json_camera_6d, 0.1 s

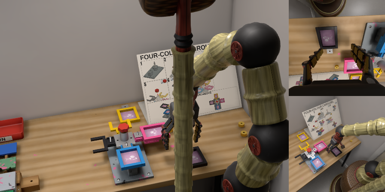R 134 166 1545, -2 77 64, -97 13 -19, 102. Camera 1059, -5 -84 -54
{"arm": {"position": [0.134, 0.166, 1.545], "rotation": [0.233, 0.629, -0.742, -0.972, 0.134, -0.191], "gripper": 0.102}}

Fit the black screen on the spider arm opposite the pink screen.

{"arm": {"position": [0.159, 0.179, 1.561], "rotation": [0.231, 0.541, -0.809, -0.972, 0.158, -0.172], "gripper": 0.102}}
